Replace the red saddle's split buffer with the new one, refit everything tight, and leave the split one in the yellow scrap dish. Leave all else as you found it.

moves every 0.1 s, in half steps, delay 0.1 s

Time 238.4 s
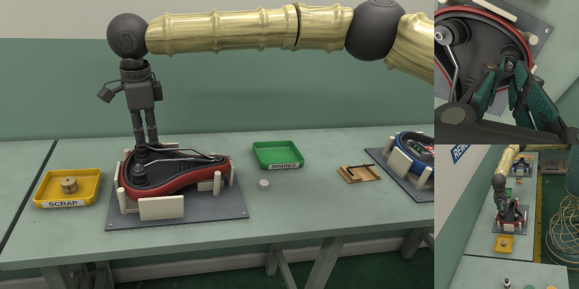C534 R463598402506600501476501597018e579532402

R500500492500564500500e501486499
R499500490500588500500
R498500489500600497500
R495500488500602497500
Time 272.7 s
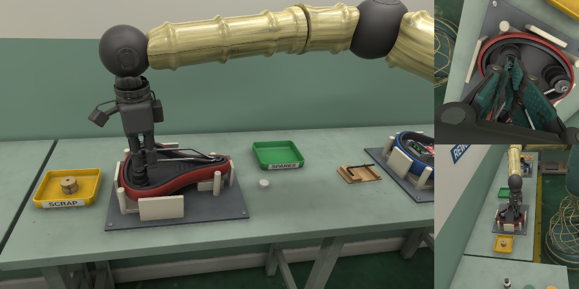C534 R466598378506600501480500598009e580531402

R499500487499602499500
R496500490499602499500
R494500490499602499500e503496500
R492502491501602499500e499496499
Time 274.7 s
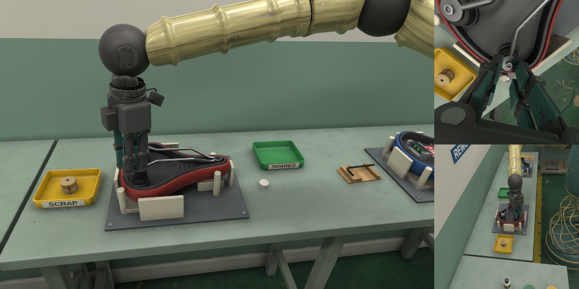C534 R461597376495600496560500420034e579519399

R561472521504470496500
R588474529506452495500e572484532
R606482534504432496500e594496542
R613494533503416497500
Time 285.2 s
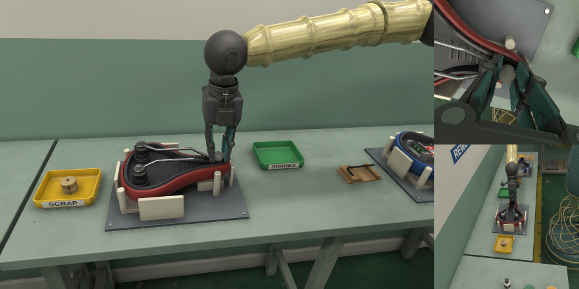C534 R506602395500600500599500513022e623527417

R501530499
R501530499
hold
R501526499
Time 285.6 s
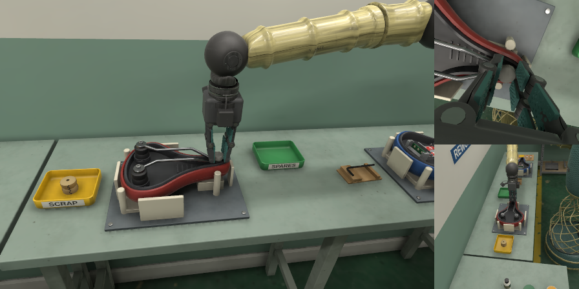C534 R506603395499600501599501513022e624528417

R501520499
R503512500
R503506500
hold
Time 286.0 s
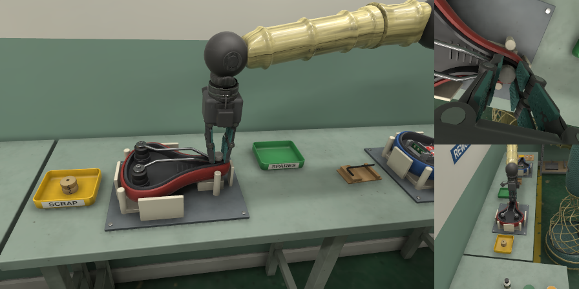C534 R506603395499600500599501513022e624528417

R501504499
hold
hold
R501502499
R501498499
R501496499
R501494499
hold
R503494500
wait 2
R503494500499500499527
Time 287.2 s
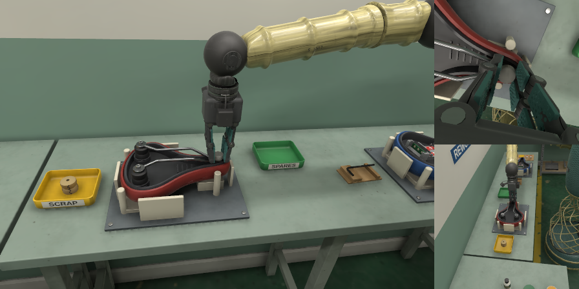C534 R506603395500600500599500513022e624528417

hold
hold
hold
R499500499
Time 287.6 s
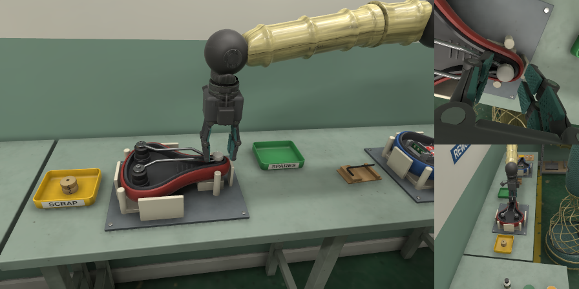C534 R507602395500600499599500513049e624527417

hold
R500494500
R500484500
R501468499506496500500
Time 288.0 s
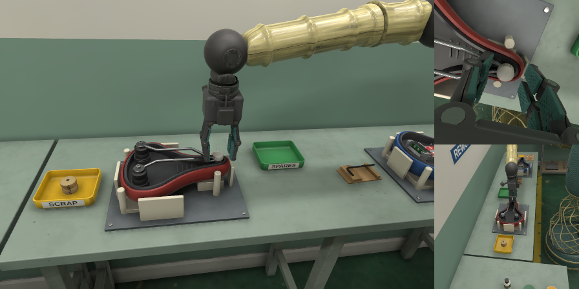C534 R507601395500600499599500513049e624527417

R503450497514488504500
R506438495525476507500
R510436494538464509500e520438490
R513438491546454515500
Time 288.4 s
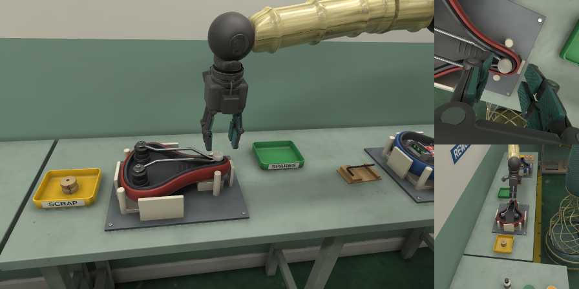C534 R507591395497599510597501523049e625518416

R516440488548444524500
R519442486545440530500
R521444484542438535500
R518446484537440539500
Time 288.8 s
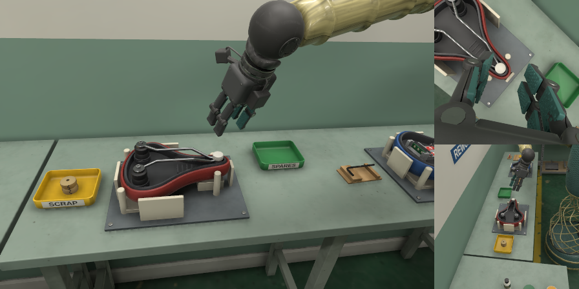C534 R511578392471588538580501560049e638507414

R518448484532442541500e626540503
R516454485525450537500e613552501
R512468489514464528500
R505484493506480516500
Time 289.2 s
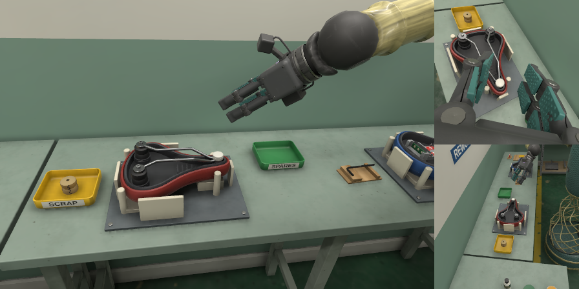C534 R515566389432564536547499588049e663512414

R499496499501492507500
hold
hold
hold
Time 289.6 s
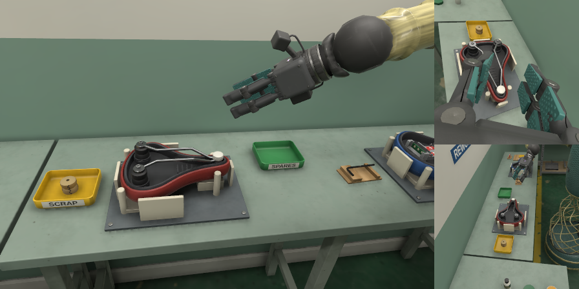C534 R515564388424557531538500592049e670516414

R500500500
hold
hold
R497502500
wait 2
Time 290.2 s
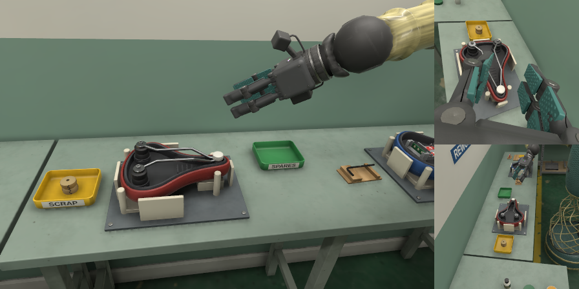C534 R515564388424558531538500592049e670516414

hold
hold
hold
hold
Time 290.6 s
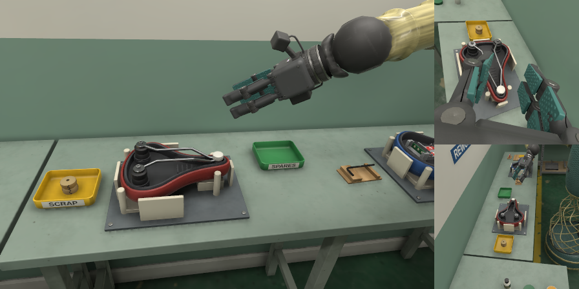C534 R515564388424558531538500592049e670516414

hold
hold
hold
hold
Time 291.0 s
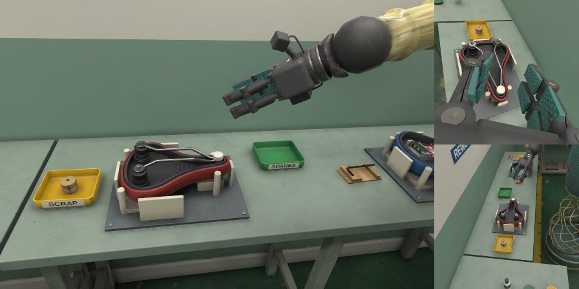C534 R515564388424558531538500592049e670516414

done
